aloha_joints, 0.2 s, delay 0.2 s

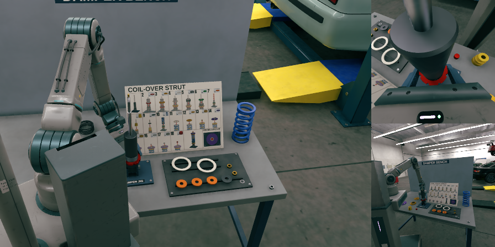R joints 39 58 -3 113 -39 50 -12, 232 -310 95, -70 -9 -71, -12 99 0, 69. Torso joints 590. Base. Camera -647 178 1053, 60 -51 -62, -61 -79 6
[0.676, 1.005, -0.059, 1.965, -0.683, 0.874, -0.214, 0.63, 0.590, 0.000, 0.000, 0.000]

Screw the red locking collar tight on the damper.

[0.859, 1.049, -0.009, 1.790, -0.367, 1.061, -0.157, 0.54, 0.590, 0.000, 0.000, 0.000]
